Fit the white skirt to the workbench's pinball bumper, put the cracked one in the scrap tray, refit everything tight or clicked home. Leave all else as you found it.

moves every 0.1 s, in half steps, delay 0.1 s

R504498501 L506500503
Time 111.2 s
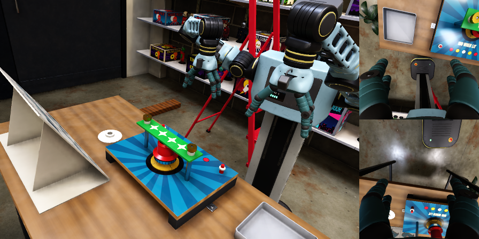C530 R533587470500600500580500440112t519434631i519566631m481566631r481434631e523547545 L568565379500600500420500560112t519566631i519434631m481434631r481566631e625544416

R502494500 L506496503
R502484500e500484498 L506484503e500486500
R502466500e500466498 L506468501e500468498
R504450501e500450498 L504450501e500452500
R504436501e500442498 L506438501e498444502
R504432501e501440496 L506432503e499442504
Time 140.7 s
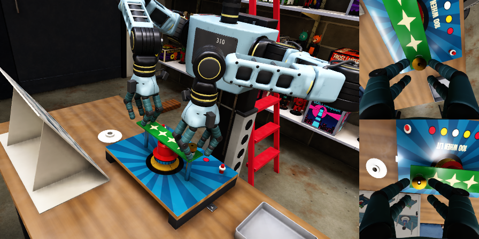C530 R484590412500600500569500427029t519477631i519523631m481523631r481477631e466517485 L521590376500600501594499533030t519523631i519477631m481477631r481523631e597540376

Rt499504498i500493498m500493498r500507498 Lt500496499i500507498m500507498r500493498
Rt500509495i500483493m500486494r500513494 L500500502500502500500t500491495i500515493m500513494r500487494
Rt500515492i500474487m500478489r500522489 Lt500485493i500524488m500522489r500478489
Rt500516493 Lt500484493i500524488
Rt500518494i500474488m500487494r500514494 Lt500482493i500525488m500514493r500486493
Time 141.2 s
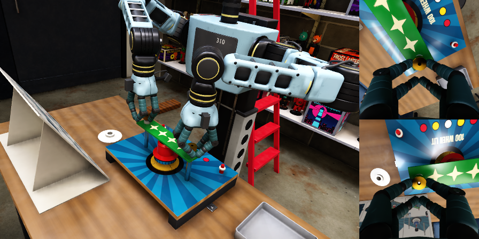C530 R484590413500600500558500419019t519483630i519518630m481506626r481494626e467516486 L520590376500600500598500520019t519518630i519483630m481494625r481506626e596540376

R500496502500492500500t500517494r500512494 L501496504500492500500m500512495
R504496499500454500500 L507496507500454500500r500488495
R511498493500408500500t500517493 L513496510500408500500r500488494
R517498492500374500500 L516496514500374500500
R521498495500360500500 L518496519500360500500
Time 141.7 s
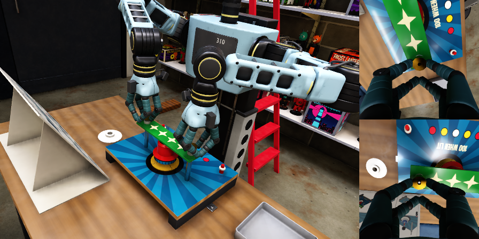C530 R484590412500600500581500441019t519483630i519518631m481506626r481494626e466518485 L521590377500600500586500550019t518518630i519483630m481495626r481506626e597540376

R522498499500358500500 L513496522500356500500e514496502
R524498503500356500500 L511496526500356500500e510494501
R523498509500356500500 L504496527500356500500e504494501
R520498513500356498500 L500496528500358500500e498496500
R518498519500358498500 L495496525500358500500e494494499
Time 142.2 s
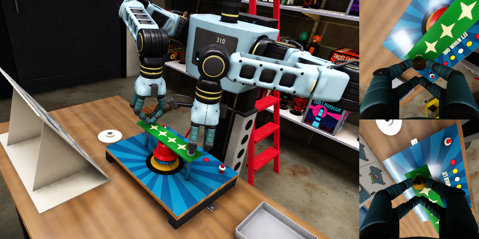C530 R489590411500600500591500542019t519483630i519518631m481506626r481494626e465522483 L524590381500600500499500600019t518518630i519483630m481495626r481506626e600540377

R515498522500358500500 L491496525500358500500
R511498526498358500500 L487496522500356500500
R506498527500356500500 L483496520500356500500
R502498527500356500500 L480496515500356500500
R498498528500358500500e484512512 L478496511500356500500e474490496
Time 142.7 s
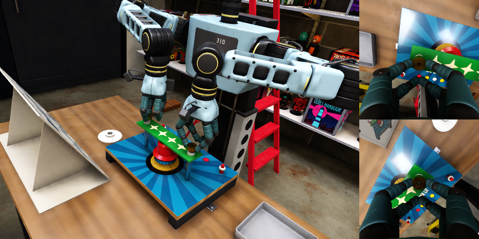C530 R492590415500600500508500600019t519483630i519518631m481506626r481494626e461526485 L521590384500600500412500548019t518517630i519482630m481495626r481506626e598539377

R492498527500358500500 L477496507500356502500e478488499
R487498524500358500500 L478498501498356502500
R483498520500356500500 L478498497498358500500
R481498518502358500500 L481498493500358500500
R478498511500358500500 L484498488500358500500
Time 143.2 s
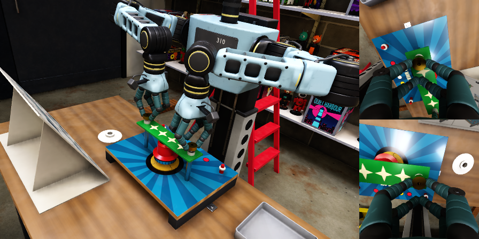C530 R490590419500600500417500555019t519483630i519518631m481506626r481494626e457529489 L517590384500600500416500447019t519517630i519482630m481495626r481506626e593537376

R477498507500358500500 L486498484500356500500e488492500
R477498503500356500500 L490498483500356500500
R478498499500356500500 L495498481498356500500
R479500493500356500500i499473487 L500498482498358500500
R481498489500358500500 L504498482498358500500
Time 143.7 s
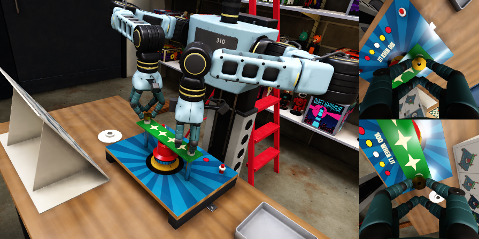C530 R485590420500600500411500454019t519483630i519518631m481506626r481494626e455533490 L515590380500600500506500400019t519517630i519482630m481495626r481506626e591536376

R486500486500358500500 L510498483500358500500
R490498485500364500500 L512498485500364500500e512494502
R493498489500404500500 L509498491500404500500
R497498495500448500500 L504496499500448500500
R500494502 L500492502
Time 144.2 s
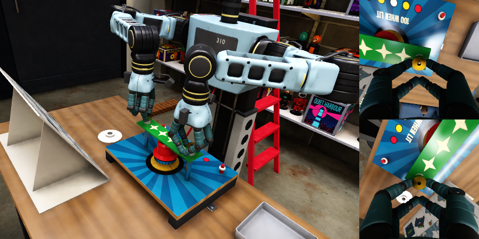C530 R483590416500600501482501402018t519483630i519518631m481506626r481494626e456536488 L517590377500600500583500444019t519517630i519482630m481495626r481506626e593536376

R499490504 L499488504
R499490504 Lt500484494i500527487m500512493
hold
L499496504
hold
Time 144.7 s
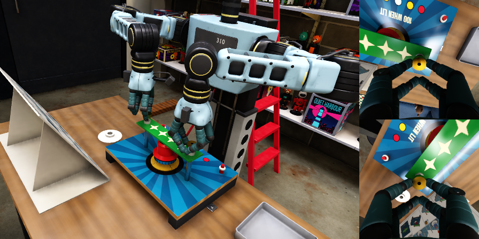C530 R483588416500600501486501401018t519483630i519518631m481506626r481494626e456535488 L517589377500600501585500447019t519518630i519483630m481495626r481506626e593535377

hold
R499482504 L499480504
R501466504498504500500 L499464504498504500500
R507460507498516500500e504476503 L503458508498518500500
R518470513500534500500 L510464514498538500500
R534492521500566500500 L519480525500570500500
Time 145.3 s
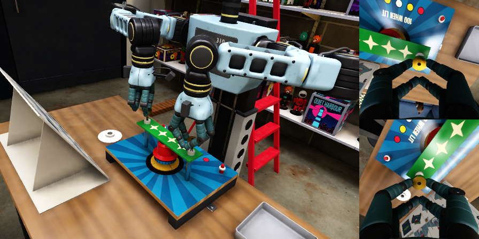C530 R483584416500600500484500401018t519483630i519518631m481506626r481494626e456533489 L516584377500600500583500445019t519518630i519483630m481495626r481506626e593534377

R549514529500596500500 L526496532500598500500
R556528534500616500500 L527508538500618500500
R560534536500626500500 L529514540500628500500
R561538539500630500500e504494499 L529518540500632498500e524508501
R564542537500632500500e507492495 L531524541500632498500
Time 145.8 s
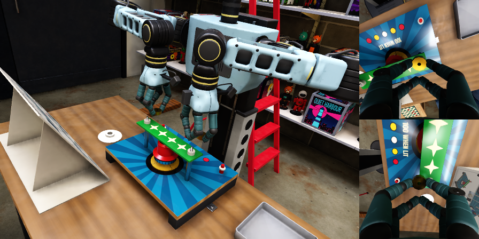C530 R492587422499600500426500433018t519483630i519518631m481506626r481494626e456531489 L521583383500600500529500404019t519518630i519483630m481495626r481506626e597536377

R563548539500632498500 L531530541500632498500
R564552537500632498500 L531536543500632498500
R563556539498632500500 L531542541500632498500
R562560537500628500500 L531546543500630500500
R554568532500610500500i499473487 L531550541502630500500
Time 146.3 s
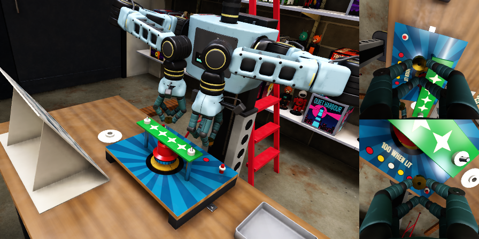C530 R506597429500600500403500524018t519483630i519518631m481506626r481494626e458530487 L528590391500600499436500423019t519518630i519483630m481495626r481506626e603538378

R541574526500586498500i499473487 L533554543502632500500
R524572517500552500500i499473487 L531558541500632500500e522514505
R511562510i499473487 L531562541500632500500
R503542505498508500500i499473487 L529566540500630500500
R502524502t500513495i499479491m500490495r500509495 L529568540500624500500
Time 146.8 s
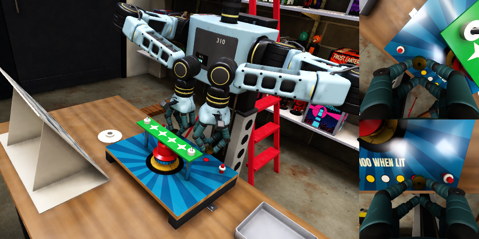C530 R514612434500600501432499573018t519483630i519518631m481506626r481494626e461535483 L534602399500600500400500510019t519518630i519483630m481495626r481506626e608543379

Rt500504499i500493498m500497499r500503499 L524558534500602500500
R499502504t500499500i500501500m500501500r500499500 L519546525500576500500
R499500504500498500500t500497500i500503500m500503500r500497500 L510528515500544500500
Rt500495500i500505500m500505500r500495500 L505518507t500488495i501520491m500509495r500491495
R500498502t500492500i500507499m500513502r500488502 Lt500496499i500507498m500503499r500497499
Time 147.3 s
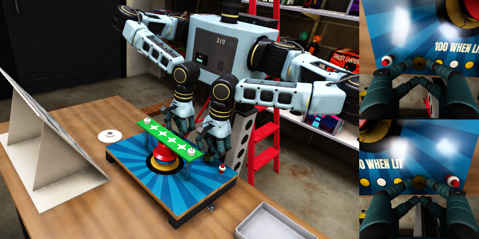C530 R514616434500600500433500574023t519481631i519520631m481507627r481493627e461536483 L539614405500600500431500572019t519518630i519483630m481495626r481506626e609547379

Rt500495501i500505500m500514504r500486504 Lt500501500i500499500m500499500r500501500
Ri500502500m500513503r500488503 Lt500503500i500497500m500497500r500503500
Rm500508502r500492502 Lt500505500i500495500m500495500r500505500
Rm500505501r500495501 Lt500507500i500493500m500487502r500513502
Rr500497501 Lt500505500i500495500m500486503r500514503
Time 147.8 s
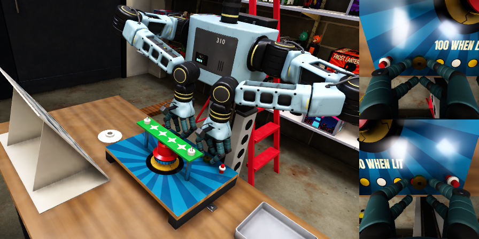C530 R514616434500600500432500573035t519474631i519526631m481523630r481478630e461536483 L539616405500600500432500574026t519521630i519479631m481492627r481509627e610547379

Rr500498501 Lt500502500m500487503r500512503
Lr500508502
Lt500500501m500495502r500505502
R500500502
L499500504m500498501
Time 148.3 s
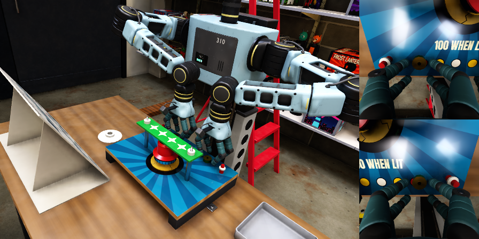C530 R514616434500600500432500573035t519474631i519525631m481525631r481475631e461536483 L539616405500600500432500574035t519526631i519475631m481476630r481524631e610547379

hold
R502500502
L502500502
hold
hold
R499490504t500490500i500510500m500510500r500490500 L500488502t500511500i500488500m500488500r500512500
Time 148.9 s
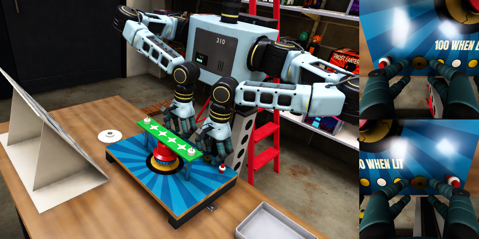C530 R514616433500600500432500573035t519474631i519525631m481525631r481475631e461536483 L539616405500600500432500574036t519526631i519475631m481475631r481525631e610547379

R499478504 L500478502t500514500i500485500m500485500r500515500
R497462504 L500460502i500487500
R493450507 L497446504500504500500
R475434519 L486420500500518500500
R457420533e467456552 L470402498500538500500r500501500e473464494
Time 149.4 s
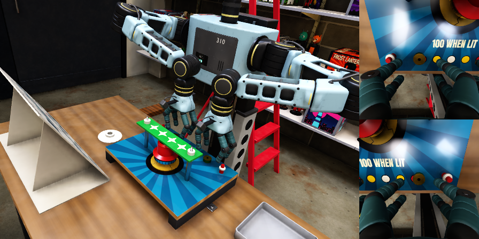C530 R513609434500600500432500573054t519465631i519535631m481534631r481465631e460534484 L539609405500600500433500574063t519539631i519461631m481461631r481539631e610546379

R433420547e454456574 L443400492500570500500e443458488
R417426559e449462590 L417412489500600500500e418458483
R408432564 L399432484500622500500e401466485
R406434566 L394452481500632500500
R408436566 L394472481500634500500
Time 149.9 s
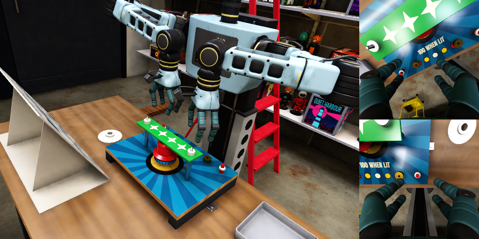C530 R498593444500600499432501573054t519465631i519535631m481535631r481465631e451526500 L524591402500600500489500599064t519540631i519460631m481460631r481540631e598538377

R413440563 L397488482500632502500
R428450555 L409504486498616502500
R446462541 L425516488498594502500
R468478524 L454532494498560502500
L478542495e482510502
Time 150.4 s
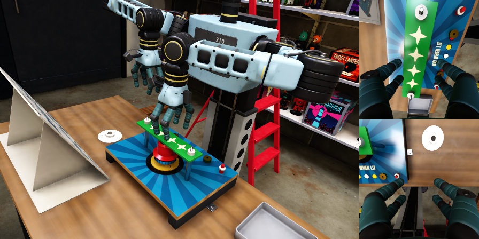C530 R482582455500600499432501573054t519465631i519535631m481535631r481465631e444524521 L505590399501600500568499573064t519540631i519460631m481460631r481540631e579537377

R497496504 L496538497
L502524498t500495500i500505500m500505500r500495500
hold
R502500502 L502504502t500495500i500505500m500505500
Lt500495500i500505500m500505500r500495500
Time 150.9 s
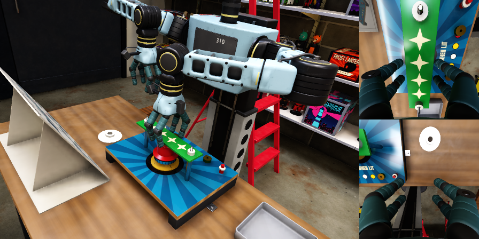C530 R481582456500600500432500573054t519465631i519535631m481535631r481465631e444524523 L503596398500600500574500568056t519536631i519464631m481464631r481536631e576539377

Lt500495500i500505500m500505500r500495500
Lt500495500i500505500m500505500r500495500
Lt500500499i500501500m500501500r500495500
Lt500495499i500508499m500508499r500492499
Lt500485497i500522495m500522495r500479495
Lt500476493i500535488m500535488r500466488
Lt500475492i500536486m500537486r500464486
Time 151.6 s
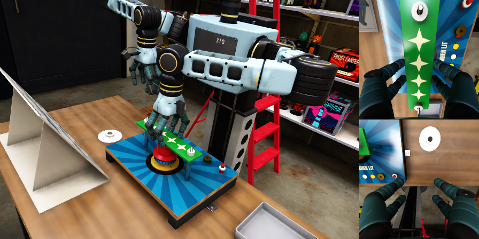C530 R481582456500600500432500573054t519465631i519535631m481535631r481465631e444524522 L503596398500600500574500568047t519531631i519468631m481468631r481531631e576539377

hold
Lt500477493i500536486
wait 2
L502490500
L502480500
L502470502
L502464502
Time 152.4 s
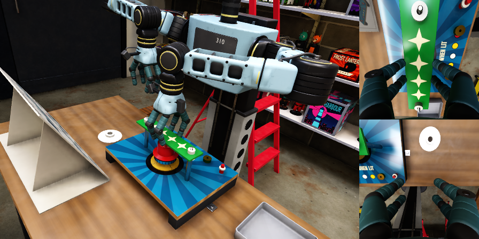C530 R481582456500600500432500573054t519465631i519535631m481535631r481465631e444524522 L503594398500600500574500568046t519530631i519469631m481469631r481530631e577539377

L502460502
L502462502
L500472502
hold
hold
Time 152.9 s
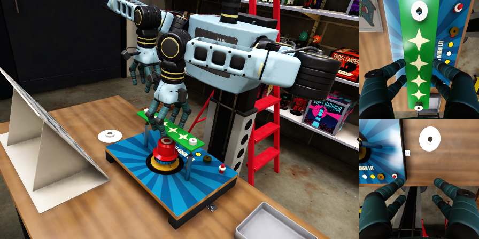C530 R481582456500600500432500573054t519465631i519535631m481535631r481465631e444524522 L503587398500600500574500568046t519530631i519469631m481469631r481530631e577536377

L502498502
hold
L504498503
L511488510
L520480519
L532490531
L540508536
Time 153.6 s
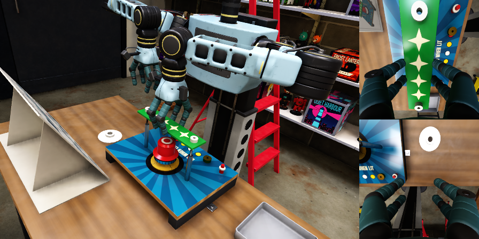C530 R481582456500600500432500573054t519465631i519535631m481535631r481465631e444524522 L504586399500600500574500568046t519530631i519469631m481469631r481530631e577535377

L538524533
L532528529
L527530524
L523530521
L521530521
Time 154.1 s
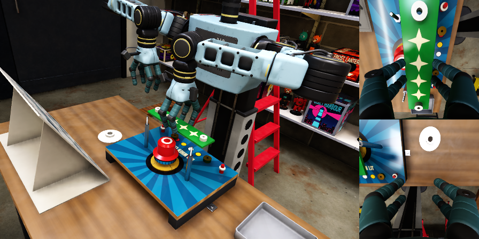C530 R481582456500600500432500573054t519465631i519535631m481535631r481465631e444524522 L511590406500600500574500568046t519530631i519469631m481469631r481530631e582537376

L519530521
L520530519
L520530519
L520530519
L520530519
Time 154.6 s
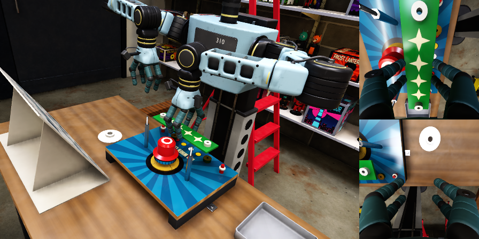C530 R481582456500600500432500573054t519465631i519535631m481535631r481465631e444524522 L515596409500600500574500568046t519530631i519469631m481469631r481530631e584540376

L522530519
L522528519
L522530519502500500500e506506501
L520530519
L520530519
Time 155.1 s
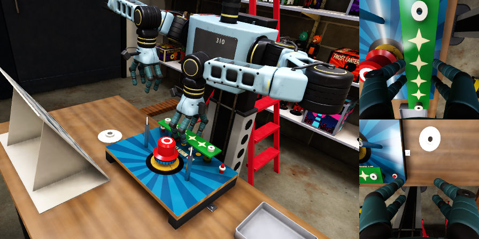C530 R481582456500600500432500573054t519465631i519535631m481535631r481465631e444524522 L520603413500600500574500568046t519530631i519469631m481469631r481530631e586542376

L518528517
L514530514
L511530510
L507530507
L503526505
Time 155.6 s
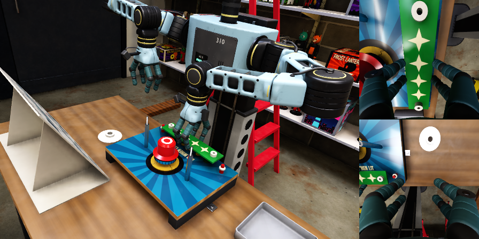C530 R481582456500600500432500573054t519465631i519535631m481535631r481465631e444524522 L523610416500600500574500568046t519530631i519469631m481469631r481530631e587545375

L502520502
L502514502t500483496i500528491m500528491r500473491
Lt500494499i500510498m500510498r500491498
Lt500501500i500499500m500499500r500501500
Lt500503500i500497500m500497500r500503500
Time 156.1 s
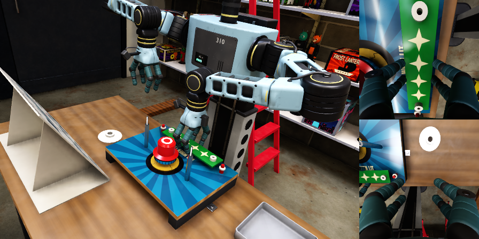C530 R481582456500600500432500573054t519465631i519535631m481535631r481465631e444524522 L523614416500600500574500568046t519530631i519468631m481468631r481531631e586546375

Lt500505500i500495500m500495500r500505500
Lt500509500i500492500m500492500r500509500
Li500494500m500494500
Lt500504500i500497500r500505500
R502500500 Lm500499500
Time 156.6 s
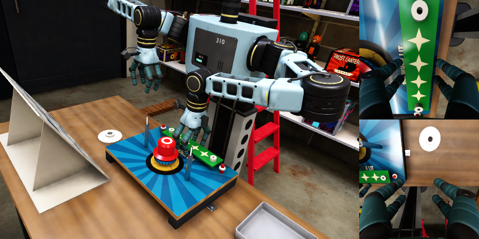C530 R481582456500600500432500573054t519465631i519535631m481535631r481465631e444524522 L523615416500600501574500568063t519539631i519461631m481461631r481539631e587547375

R508500483 L500490500
R518500460 L502480498t500494500i500506500m500506500r500494500
R530500427e521492422 L512474487500496500500t500497500i500504500m500504500r500496500
R540500400e534490398 L524470471500492500500t500488499i500518498m500518498r500482498
R546500383e546492385 L543464449500486500500t500495500i500505500m500505500r500495500
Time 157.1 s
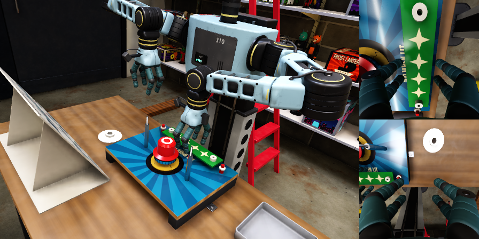C530 R483582450500600501432500573054t519465631i519535631m481535631r481465631e445523516 L523612416500600500573500568058t519537631i519463631m481463631r481537631e588546375

R551500376 L558454429500480500500t500495500i500505500m500505500r500495500
R553500376 L568446416500476500500t500494500i500510499m500510499r500490499
R553502376 L570440413498476500500t500484497i500525493m500525493r500475493
R549508377 L573440411498476498500t500495500i500507499m500508499r500492499
R547520379 L571440411498476498500t500505501i500491501m500492501r500508501
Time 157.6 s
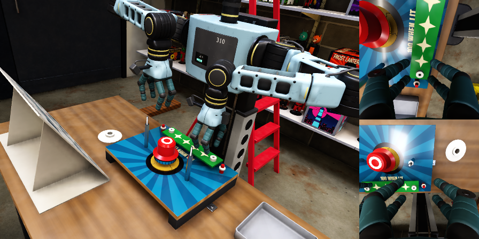C530 R493582424500600502432499573054t519465631i519535631m481535631r481465631e458523491 L535602401499600501563500577029t519525630i519480629m481479630r481521630e608544379

R543540389 L571440411500474498500t500509502
R540556402 L571440411498474498500i500489502m500489502r500511502
R530570429 L571440411498474498500
R518576456 L568442416498476498500
R507572481 L558452431498480498500
